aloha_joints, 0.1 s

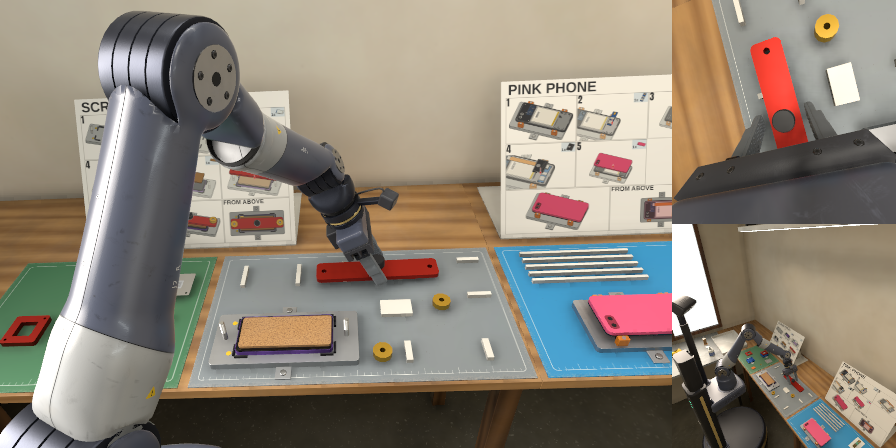R joints 37 44 85 -33 45 85, 420 -380 24, -8 -42 -91, -98 18 1, 58. Torso joints 422. Base. Camera -196 -207 596, 79 -13 -60, -20 -98 -4
[0.649, 0.764, 1.477, -0.571, 0.785, 1.486, 0.53, 0.422, 0.000, 0.000, 0.000]

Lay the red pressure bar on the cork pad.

[0.651, 0.763, 1.476, -0.570, 0.785, 1.484, 0.17, 0.422, 0.000, 0.000, 0.000]
